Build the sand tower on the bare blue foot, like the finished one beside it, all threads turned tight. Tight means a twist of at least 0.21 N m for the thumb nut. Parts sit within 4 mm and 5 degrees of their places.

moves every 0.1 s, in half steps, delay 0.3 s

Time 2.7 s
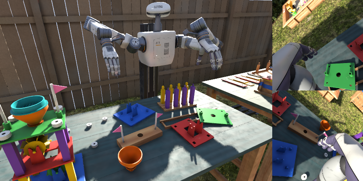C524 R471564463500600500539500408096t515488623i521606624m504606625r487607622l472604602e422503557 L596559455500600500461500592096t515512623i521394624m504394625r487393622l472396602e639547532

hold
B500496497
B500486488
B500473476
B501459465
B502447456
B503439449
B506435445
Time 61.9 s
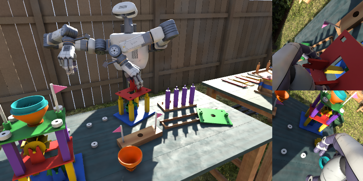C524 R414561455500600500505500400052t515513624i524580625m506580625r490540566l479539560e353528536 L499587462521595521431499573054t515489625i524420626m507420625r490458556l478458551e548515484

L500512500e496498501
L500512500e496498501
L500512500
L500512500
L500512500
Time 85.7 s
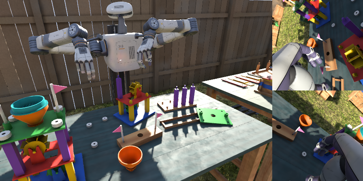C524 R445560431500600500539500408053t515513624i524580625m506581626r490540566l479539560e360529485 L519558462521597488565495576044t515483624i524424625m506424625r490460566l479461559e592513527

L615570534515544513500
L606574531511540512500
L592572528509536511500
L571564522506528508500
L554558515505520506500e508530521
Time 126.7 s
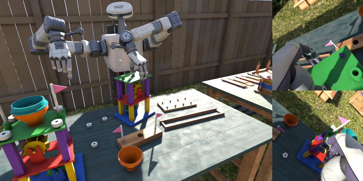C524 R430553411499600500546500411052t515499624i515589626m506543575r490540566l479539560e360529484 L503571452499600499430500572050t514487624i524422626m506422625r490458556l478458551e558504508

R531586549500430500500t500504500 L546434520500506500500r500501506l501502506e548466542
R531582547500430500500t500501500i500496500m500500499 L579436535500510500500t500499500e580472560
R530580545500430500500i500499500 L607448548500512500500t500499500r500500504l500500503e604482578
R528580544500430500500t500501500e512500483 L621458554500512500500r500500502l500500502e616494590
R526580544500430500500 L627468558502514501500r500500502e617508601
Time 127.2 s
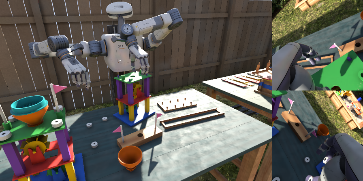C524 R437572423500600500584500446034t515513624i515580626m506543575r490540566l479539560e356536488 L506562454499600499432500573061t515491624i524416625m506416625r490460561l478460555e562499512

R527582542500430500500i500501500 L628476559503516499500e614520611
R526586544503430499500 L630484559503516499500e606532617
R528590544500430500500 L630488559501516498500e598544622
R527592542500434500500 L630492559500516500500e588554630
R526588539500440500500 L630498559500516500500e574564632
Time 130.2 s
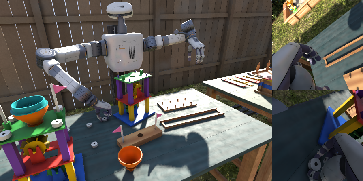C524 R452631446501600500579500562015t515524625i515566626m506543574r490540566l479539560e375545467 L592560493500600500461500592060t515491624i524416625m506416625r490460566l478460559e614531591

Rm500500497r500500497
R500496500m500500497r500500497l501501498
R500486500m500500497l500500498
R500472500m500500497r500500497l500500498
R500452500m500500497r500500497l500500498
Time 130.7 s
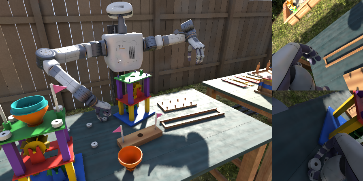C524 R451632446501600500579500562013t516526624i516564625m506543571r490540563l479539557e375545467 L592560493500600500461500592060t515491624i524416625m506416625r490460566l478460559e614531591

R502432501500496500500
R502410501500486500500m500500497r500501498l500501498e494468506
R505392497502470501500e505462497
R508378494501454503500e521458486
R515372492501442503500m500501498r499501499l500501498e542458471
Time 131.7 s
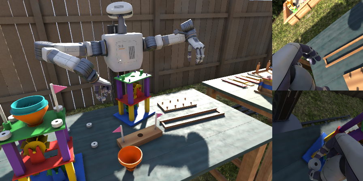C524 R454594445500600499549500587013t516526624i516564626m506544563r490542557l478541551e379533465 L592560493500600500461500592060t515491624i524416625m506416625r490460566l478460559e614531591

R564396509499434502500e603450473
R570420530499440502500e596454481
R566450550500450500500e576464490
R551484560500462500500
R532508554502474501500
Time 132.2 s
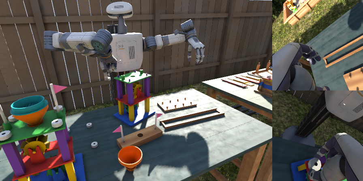C524 R465565444500600500493500600014t516526624i516564626m506545562r490542556l478542551e401520457 L592560493500600500461500592060t515491624i524416625m506416625r490460566l478460559e614531591

R515520540502482501500
R506520523500490500500
R501512511
hold
hold
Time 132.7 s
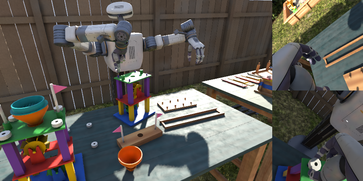C524 R476560456500600500463500593014t516526624i516564626m506545562r490542556l478542551e412516455 L592560493500600500461500592060t515491624i524416625m506416625r490460566l478460559e614531591

hold
R500500500
R497500501
R497502503
R497506501
R500512500
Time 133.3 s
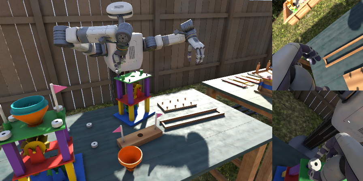C524 R476562457500600500461500592014t516526624i516564626m506545562r490542556l478542551e412516455 L592560493500600500461500592060t515491624i524416625m506416625r490460566l478460559e614531591

R500514500
R500514500
R500512500
R500512500
R500512500e500498500
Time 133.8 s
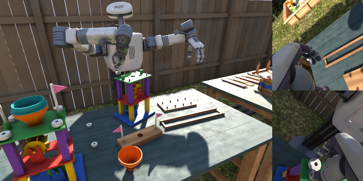C524 R476564458500600500461500592014t516526624i516564626m506545562r490542556l478542551e412517455 L592560493500600500461500592060t515491624i524416625m506416625r490460566l478460559e614531591

R500512500
R500508500
hold
hold
R500500500500546500500
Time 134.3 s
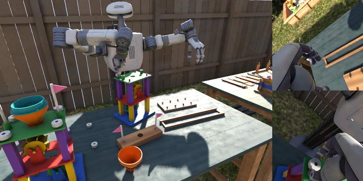C524 R476567457500600500461500592014t516526624i516564626m506545562r490542556l478542551e412518455 L592560493500600500461500592060t515491624i524416625m506416625r490460566l478460559e614531591

R500502500500592500500e434500517
R498502499500622500500
R498500499501624498500e401500536
R498500499501626498500
R501502498500626500500e396500554
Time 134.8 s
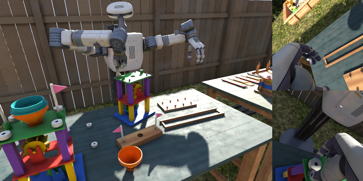C524 R476567457499600499498500600014t515526624i516564626m506545562r490542556l478542551e406518456 L593561493500600500461500592060t515491624i524416625m506416625r490460566l478460559e614531591

R500502500500626500500
R500500500500622500500e417490560
R498500499499616497500
R500500500499606497500
R500502500499596497500e468472542
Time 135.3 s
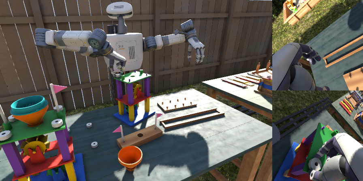C524 R476567457499600500585501552014t515526624i516564626m506545562r490542556l478542551e383518466 L592560493500600500461500592060t515491624i524416625m506416625r490460566l478460559e614531591

R500502500500592500500
R500500500500590500500
R499502502500590500500e513472504
R500502500500592500500e526488483
R500502500500594500500e543498463
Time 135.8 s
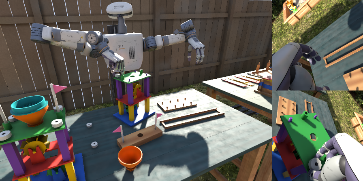C524 R475567457500600500595500470014t515526624i516564626m506545562r490542556l478542551e372513478 L592560493500600500461500592060t515491624i524416625m506416625r490460566l478460559e614531591

R501502498500604500500e568478456
R501502498500612500500
R502502501499620502500
R502502501499624502500e639422476
R502502501501624503500e641426489
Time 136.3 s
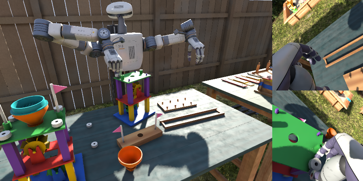C524 R475567457501600500545500411014t515526624i516564626m506545562r490542556l478542551e379508474 L592560493500600500461500592060t515491624i524416625m506416625r490460566l478460559e614531591

R500502500501626503500e632440499
R500502500501628503500
R500502500500626500500e597482497
R500502500500626500500e584478507
R500502500500620500500e570474517
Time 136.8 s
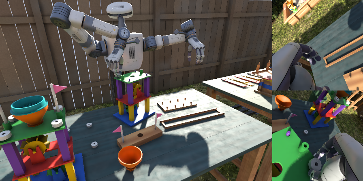C524 R476567457500600500447500415014t515526624i516564626m506545562r490542556l478542551e409492469 L592560493500600500461500592060t515491624i524416625m506416625r490460566l478460559e614531591

R500500500500586500500
R500500500500542500500
R500502500502510501500
hold
hold
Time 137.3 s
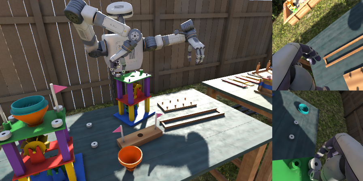C524 R476567457500600499401500490014t515526624i516564626m506545562r490542556l478542551e428486471 L593560493500600500461500592060t515491624i524416625m506416625r490460566l478460559e614531591

R500500500500496500500t502508498i501492498
R501500498500484500500t500501500i500499500
R501500498500446500500t500498500i500502500e483490507
R501500498501406498500t499496500i500504500
R500498500500380500500t499493500i500508500m500499502r500499501l500499501
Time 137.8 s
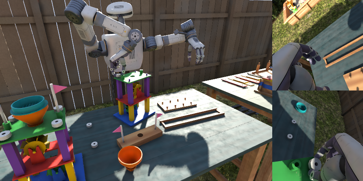C524 R476567457500600500401500489014t515525624i516564626m506545562r490542556l478542551e428487471 L592560493500600500461500592060t515491624i524416625m506416625r490460566l478460559e614531591

R500498500500374500500t500496500m500499506r500497503e416504508
R500500500500372500500t500499500m500500507r500499506l500499504
R500500500501374498500i500501500m500500506r500499505e381530507
R499500502500374500500m500500506l501499506
R497498501500374500500m500499505r500500502
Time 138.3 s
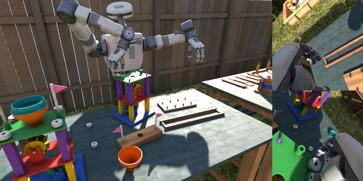C524 R476567457500600500442500419024t515520625i515573626m506544566r490540558l478541552e418486472 L592560493500600500461500592060t515491624i524416625m506416625r490460566l478460559e614531591

R498500499500378500500r500500502l501499504e364586514
R499500497501384498500r500500502l500500502
R501500498501392498500r500500502e406578521
R501500498501400498500r500500502
R501500498501404498500
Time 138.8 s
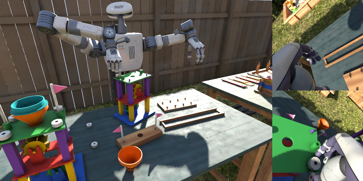C524 R476567457499600500541501409023t515520625i515573626m506543574r490540564l479539559e387499474 L592560493500600500461500592060t515491624i524416625m506416625r490460566l478460559e614531591

R501502498501408498500e471572491
R501500498501406498500e491578476
R499502497500402500500e509580463
R498502499500394500500e529572454
R500502500500388500500
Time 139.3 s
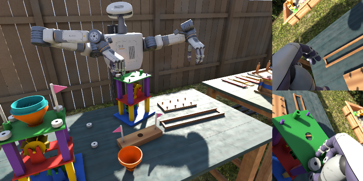C524 R476567457500600500595500468023t515520625i515573626m506543574r490540566l478539559e372516476 L592560493500600500461500592060t515491624i524416625m506416625r490460566l478460559e614531591

R502500501500380500500
R502500501500374500500e585506442
R502500501500372500500
R502500501500370500500e604496448
R500502500500372500500e605488457
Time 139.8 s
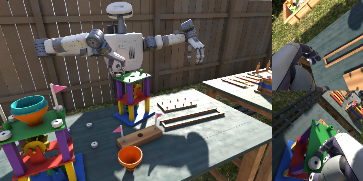C524 R476567457500600500583501556023t515520625i516573626m506543574r490540566l478539559e379531466 L592560493500600500461500592060t515491624i524416625m506416625r490460566l478460559e614531591

R500500500499372502500
R501500498499372502500e602476475
R502500501499382502500e587450489
R501500498497424501500e554448500
R500498500497468501500
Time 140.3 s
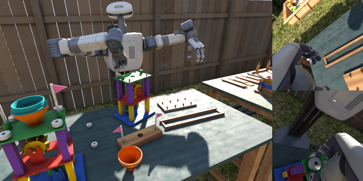C524 R476567457501600501490500600023t515520625i516573626m506543574r490540566l478539559e403530454 L592560493500600500461500592060t515491624i524416625m506416625r490460566l478460559e614531591

hold
hold
Rt500502500i499497500
R500500500499498502500t500505500i499493500e501490503
R498500499500496500500t500505500e501488503
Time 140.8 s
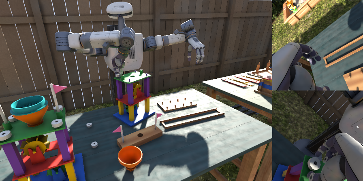C524 R476567457500600500448500586023t515520625i516573626m506543574r490540566l478539559e414523453 L592560493500600500461500592060t515491624i524416625m506416625r490460566l478460559e614531591

R498500499500494500500t500505500i500492500e501490503
R497502497t500505500i501492500 L500500500
R499502497500494500500t500501500i500496499
R501500498500504500500t500506498i501492497m500500499r500500499
R500502500500544500500t501512497i502488496m500500497r500500497l501500498
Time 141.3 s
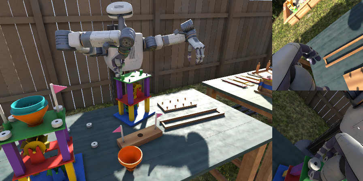C524 R476567457500600500446500584014t515525625i515566626m506543574r490540566l478539559e414521453 L592560493500600500461500592060t515491624i524416625m506416625r490460566l478460559e614531591

R498502499500590500500t501516495i502485495e442500511
R496500499500618500500t502516496i502486496m500500497r500500497l501500497
R498500499500626500500m500500497r500500497e403496531
R500500500500626500500m500500497l501500498
R500500500498626499500m500500497r500500497l500500498
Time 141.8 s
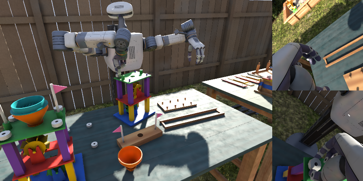C524 R476568457500600500480500598012t513526624i515564625m507544571r490540563l479539558e410522454 L593560493500600500461500592060t515491624i524416625m506416625r490460566l478460559e614531591

R500500500498626499500e396502554
R498500499498626499500t504515496m500500497r500501497l500500498
R498500499501622498500e417490560
R500500500499616497500m500500497r500501498l500501498
R500500500499608497500
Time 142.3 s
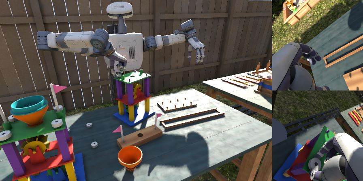C524 R475568457499600500575501566012t513526624i515564625m507544567r490540559l479540554e386522463 L592560493500600500461500592060t515491624i524416625m506416625r490460566l478460559e614531591

R499500502498598499500
R499500502500594500500m500501498r499501499l500501499e487468527
R502500501500594500500
R502500501500594500500e518462501
R500500500500598500500r500502499l500501499e535474482
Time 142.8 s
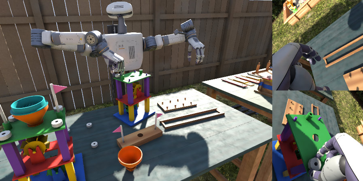C524 R475568457499600500598501482012t515527624i515564625m507544564r490541557l478541552e371519475 L592560493500600500461500592060t515491624i524416625m506416625r490460566l478460559e614531591

R500500500500602500500e555476465
R501500498500610500500
R503500499500616500500
R503500499499622502500e628422471
R502500501499626502500e639420482
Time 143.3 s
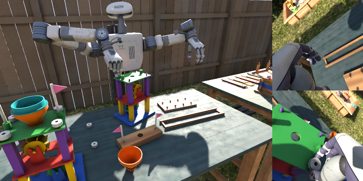C524 R475568457500600501554501416013t515527624i515564625m507545562r490543556l478542551e377511474 L592560493500600500461500592060t515491624i524416625m506416625r490460566l478460559e614531591

R500500500499628502500e638430494
R500500500499628502500
R500500500500628500500e609466500
R500500500500628500500e595464512
R500500500500620500500e580464520
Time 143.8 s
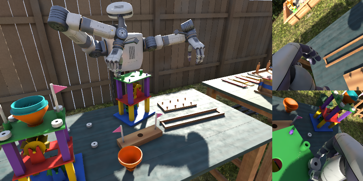C524 R475568457500600500456500410013t515527624i515564625m507545562r490543556l478542551e405495468 L593560493500600500461500592060t515491624i524416625m506416625r490460566l478460559e614531591

R502500501500580500500
hold
R498500499
hold
hold
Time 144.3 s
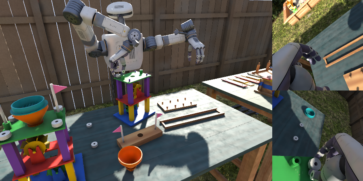C524 R476568457500600499403500477013t515527624i515564626m507545562r490543556l478542551e426487470 L593560493500600500461500592060t515491624i524416625m506416625r490460566l478460559e614531591

R502500501500496500500t503511497i502489497
R502498501500486500500t501504499i500496499
R500498500502448501500t500499500i500501500
R500498500502408501500t500497500i500503500e456494507
R499500502500382500500t499495500i500505500
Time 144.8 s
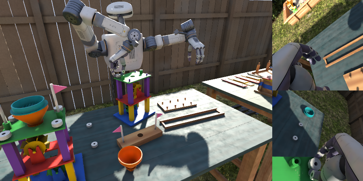C524 R476568457500600500403500476013t515526624i515564626m507545562r490543556l478542551e426488470 L593560493500600500461500592060t515491624i524416625m506416625r490460566l478460559e614531591

R499498502498378499500t499494500i500508500m500499505r500498504l501498503
R499500502500378500500i500506500m500499506l501497504e392526504
R500500500500376500500t500499500i500503500m499501507r500498507l500499504
R500500500500376500500m499500506r500500504l500499502e365560511
R498500499501378498500i500499500m500500505r500500502l500500502
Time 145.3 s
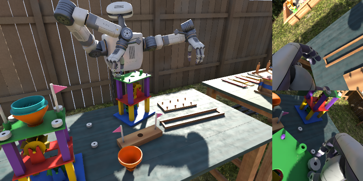C524 R476567457500600500451500413023t515520624i515572626m507544565r490542558l478541552e414488471 L593560493500600500461500592060t515491624i524416625m506416625r490460566l478460559e614531591

R498500499501384498500m500500502r500500502e374582522
R498500499501388498500m500500502r500500502l501500502
R500500500500396500500r500500502
R501500498500402500500r500500502l500500502
R501500498501404498500m500500501l500500502
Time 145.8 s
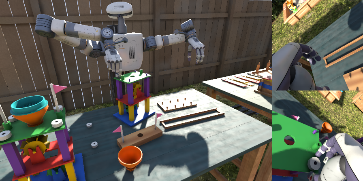C524 R475567457500600500549500413023t515520624i515573626m506544572r490541563l478540556e383503474 L592560493500600500461500592060t515491624i524416625m506416625r490460566l478460559e614531591

R501500498501404498500r500499501e482562490
R501500498501404498500
R501502498500402500500
R501502498500398500500
R500502500500392500500e552510455
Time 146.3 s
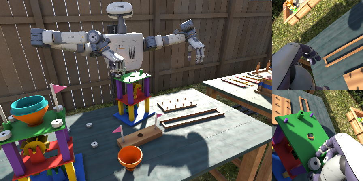C524 R476567457500600500597500477023t515520624i515573626m506543574r490540566l478539559e371519476 L592560493500600500461500592060t515491624i524416625m506416625r490460566l478460559e614531591

R500500500500384500500
R500500500500378500500
R502500501500376500500e597502444
R502500501500374500500
R502500501500376500500e605490459
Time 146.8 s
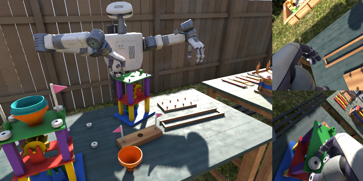C524 R475567457500600500579500561023t515520624i515573626m506543574r490540566l478539559e380524466 L592560493500600500461500592060t515491624i524416625m506416625r490460566l478460559e614531591

R500502500499376502500
R500500500499376502500e598488476
R500500500499390502500e579478487
R500500500499432502500
R498500499497472501500
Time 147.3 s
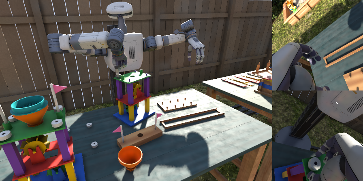C524 R476567457501600500486500599023t515520624i515573626m506543574r490540566l478539559e404524455 L592560493500600500461500592060t515491624i524416625m506416625r490460566l478460559e614531591

hold
hold
R501500498500500500500t500502500i500496499e503486503
R503500499500496500500t500504500i500494499e505478506
Rt500504500i500494500e505478506
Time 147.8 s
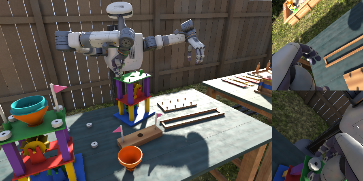C524 R475567457500600500448500585023t515520624i515573626m506543574r490540566l478539559e414522453 L592560493500600500461500592060t515491624i524416625m506416625r490460566l478460559e614531591

R500500500500494500500t500504500
Rt500504500i500496500
R498500499500502500500i500499500
R500500500497544501500t501500500i500498500e475494507
R500502500498590499500t501505499i501492498m500500499r500500499
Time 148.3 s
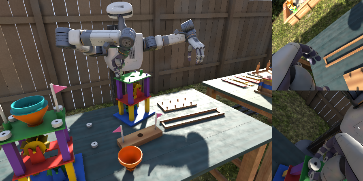C524 R476567457500600500445500584016t515525624i515568626m506543574r490540566l478539559e415518454 L592560493500600500461500592060t515491624i524416625m506416625r490460566l478460559e614531591

R499500497500618500500t501510498i502487497m500500497r500500497l500500497
R496500499501626498500t501513497i502486496l501500497
R498500499500626500500m500500497r500500497e397506535
R500500500501628498500t503514496i501487496m500500497r500500497l501501498
R500500500501628498500m500500497l501501498e397498554
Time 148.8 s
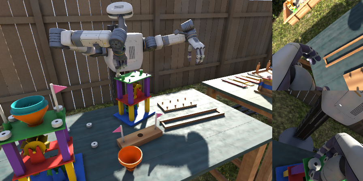C524 R476568457499600500500500600013t514526624i516565625m506544572r490540564l478540558e406519456 L592560493500600500461500592060t515491624i524416625m506416625r490460566l478460559e614531591

R500500500501626498500m500500497r500500497l500500498
R500500500500620500500m500500497r500500497l500500498e419490559
R500500500498614499500
R500498500498606499500m500500497r500501498l500501498e451476550
R499498502499598497500
